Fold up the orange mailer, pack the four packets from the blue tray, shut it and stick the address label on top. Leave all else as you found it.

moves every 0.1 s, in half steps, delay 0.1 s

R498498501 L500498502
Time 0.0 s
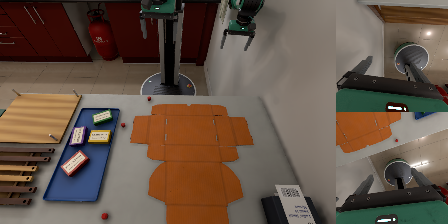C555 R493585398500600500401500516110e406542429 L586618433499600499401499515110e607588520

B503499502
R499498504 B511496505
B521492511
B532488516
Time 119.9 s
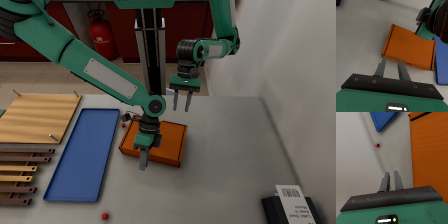C555 R481631284483573433521569570014e418536342 L515622335486580441401487506035e578611435

R474480537517542473500 L575498441478460531500
R475488541517544473500 L577498441476460531500
R476488544517544473500e460500502 L577498441476460529500
R478488544518544471500 L576498443478460529500
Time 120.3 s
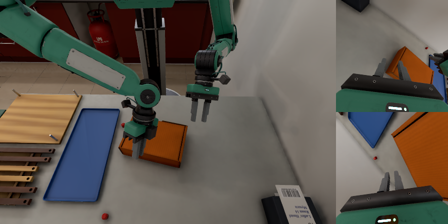C555 R476626292480583447553554565014e408535342 L531622322489566426409464482035e576612443

R479486542518546471500 L578498444478460529500
R479488542517544473500 L578498446476460529500
R479486542517544473500 L578498446476460529500
R479484542518544471500 L580500444478460531500
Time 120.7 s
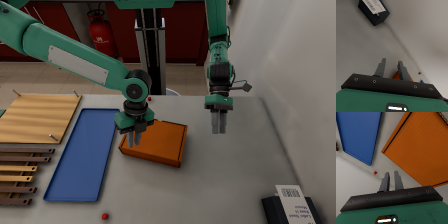C555 R472624301484592465581532549014e398536343 L548622309499552415427441465035e567616445

R481486543518544471500 L580502446478460531500e431510464
R483486543518544471500 L580508444478458529500e423508453
R483484541517544473500 L580514446478458529500
R483484541517544473500 L582518447478458529500
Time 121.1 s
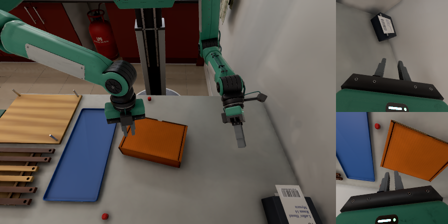C555 R468621310496598480597508521014e385538346 L566623297515539409455421459035e553618439

R483484541518544471500 L581522449478460531500
R483484541518542471500 L579524450478460531500e424480410
R484484539517542473500 L576524451480460530500e430470402
R491488527511528482500 L550518467487472519500
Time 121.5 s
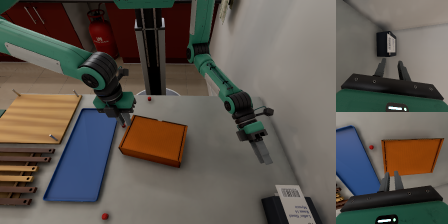C555 R464617318512599492598487488014e372542352 L584628285533530411487408464035e537617423

R497494512504510493500
R501498504500502498500 L501502502500498502500
L501498502
hold
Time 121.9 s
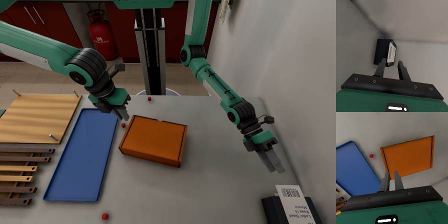C555 R463616321520598495595479475014e366543356 L590630281541528413499405469035e531614415

hold
hold
hold
R500500502
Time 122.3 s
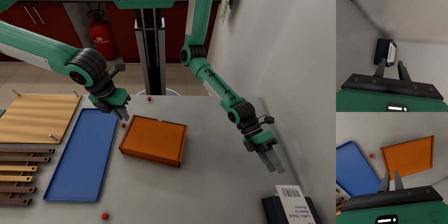C555 R463616321520598495595479475014e366543356 L590630281541528413499405469035e531614414

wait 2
R500498502
hold
R500498502500500500486 L504504493
L512516470500498500500
L520524454
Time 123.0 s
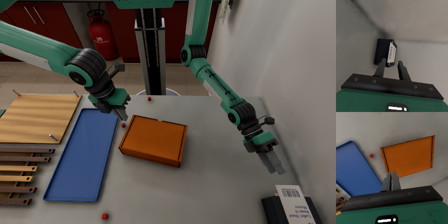C555 R463616321520598495595479475000e366543356 L591631279541528413499405469035e532613414

L518520455
L516510471
hold
hold
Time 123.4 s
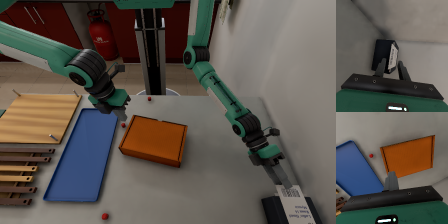C555 R463616321520598495595479475000e366543356 L594635270542528414499405469035e534609403

hold
hold
L500498500500500500465
L502498500
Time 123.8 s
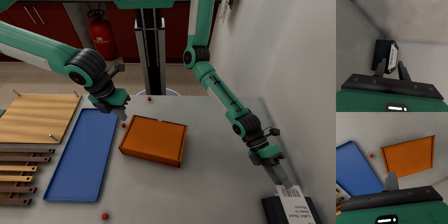C555 R463616321520598495595479475000e366543356 L594635271542528414499405469035e534609403

hold
hold
hold
hold
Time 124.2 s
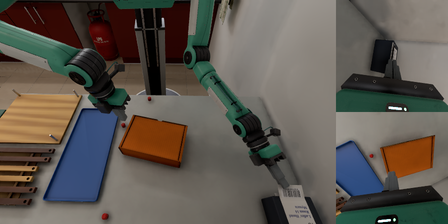C555 R463616321520598495595479475000e366543356 L594634270542527413499405469000e534609403

L499496510
L501474527
L500448548
L499424562
L488422565500506500500
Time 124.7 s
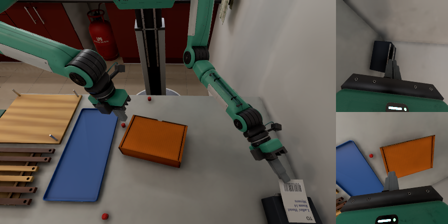C555 R463616321520598495595479475000e366543356 L594629275542528414499405469000e534611409

L461440554500520500500e554528578
L434462541500536500500
L412484531500548500500
L412496523500546500500
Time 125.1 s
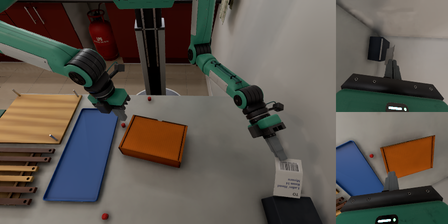C555 R463616321520598495595479475000e366543356 L586616287530528409495405469000e544617425

L447502513500528500500
hold
hold
hold
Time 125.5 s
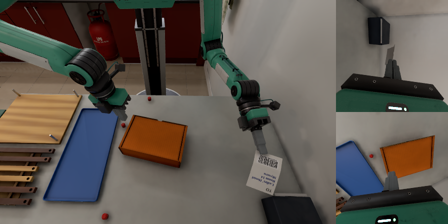C555 R463616321520598495595479475000e366543356 L574616290510528405489405471000e558617434

hold
Le475502492
L500498502e450506487
Le442506483
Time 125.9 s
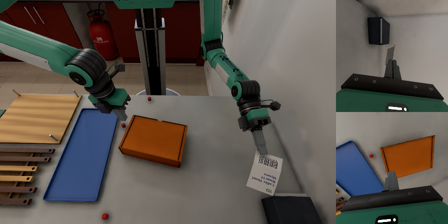C555 R463616321520598495595479475000e366543356 L575616290510528405488405471000e556617433

Le448504485
hold
hold
L493498504500504502500
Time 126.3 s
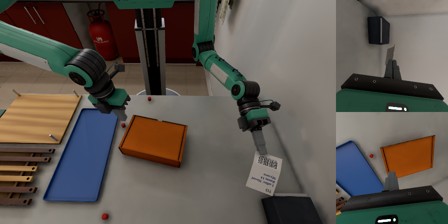C555 R463616321520598495595479475000e366543356 L574616290510528405488405471000e547618431

L455496513500524502500
L414496523500544500500
L395496531500554500500
L391496532500558500500
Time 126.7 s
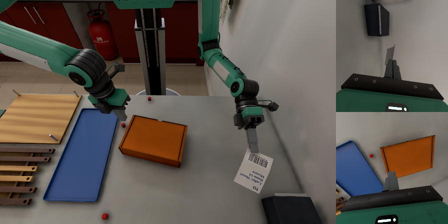C555 R463616321520598495595479475000e366543356 L565616292494528404484405473000e557617436

L390498534500558500500
L390500536500558500500e608452482
L391502538500558502500e580456469
L395502537501558502500e549466461
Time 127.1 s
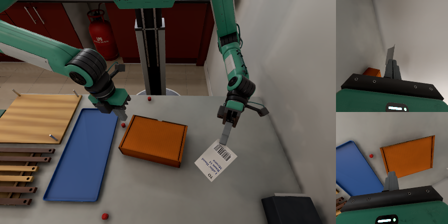C555 R463616321520598495595479475000e366543356 L541615299456528415474405482000e582610437

L393502539502558500500e518480453
L393504541500558500500
L392506543500560500500
L395506541500558500500
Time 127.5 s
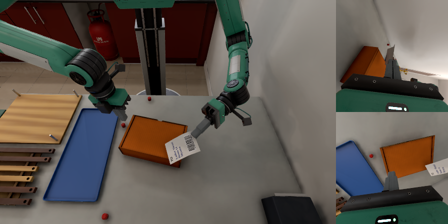C555 R463616321520598495595479475000e366543356 L519617307425528440469405493000e587605429

L399506540500556500500
L407506540500554500500
L444502525500534500500
L479498511
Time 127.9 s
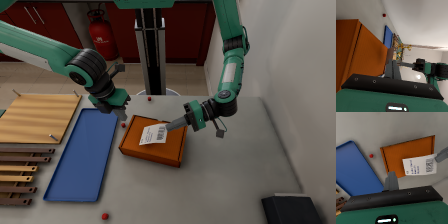C555 R463616321520598495595479475000e366543356 L497619315407528476469405507000e580605416

hold
hold
hold
hold
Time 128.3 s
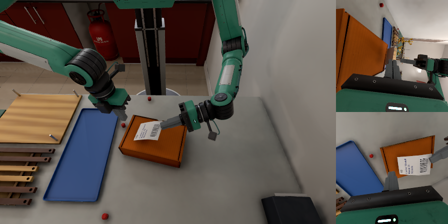C555 R463616321520598495595479475000e366543356 L494618316406528481470405508000e579605415

L502520500500498500500
L506538500500494500500
L508540500
R506502501 L510536501
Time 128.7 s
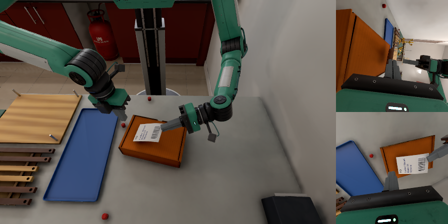C555 R463616321520598495595479475000e366543356 L495623316406528479470405508000e578606416

R529522493500498500500 L508534500
R555542485 L508532500
R568552482500498500500e575528474 L506530500
R568556482500496500500 L506534501
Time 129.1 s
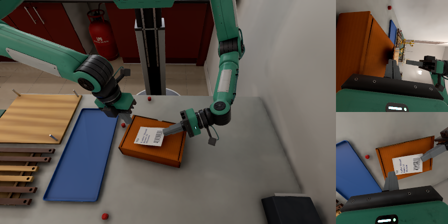C555 R469621319520598495595479476000e372547353 L497630315407528478470405507000e576607416

R550560484 L501524502
R529560493
R510546501
R501530504
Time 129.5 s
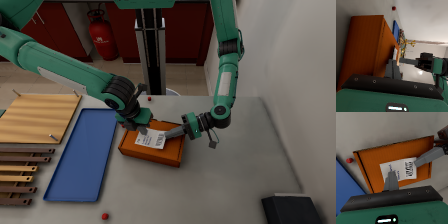C555 R480634316520598496595480477000e385553351 L498635315407529479469405507000e575607416

R498512501 L498498501500500502500
hold
hold
hold
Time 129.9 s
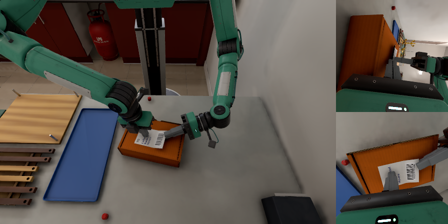C555 R480637316520598495595479477000e386555351 L497635315407528479469405507000e575607416

L498496501500500502512
hold
R498508501
hold
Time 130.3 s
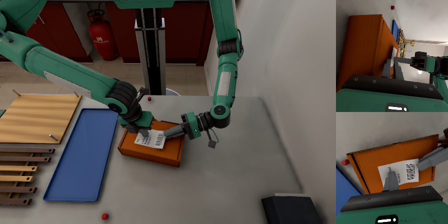C555 R480637316520598495595479477000e386555351 L497634315406528479470405508011e574607416

L515500498
L544494491
L572482483501498496500
L584460480
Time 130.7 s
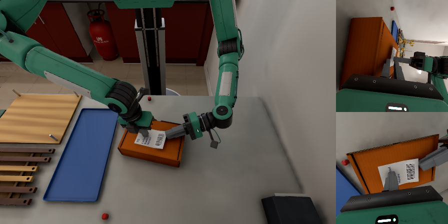C555 R480638316520598495595479477000e387555351 L501633315406527479470405508012e576607416

R498500501 L565454488504500485500
R500486502 L530462495509500465500
R517480498 L504470501510500451500
R548482492 L492472506512500445500
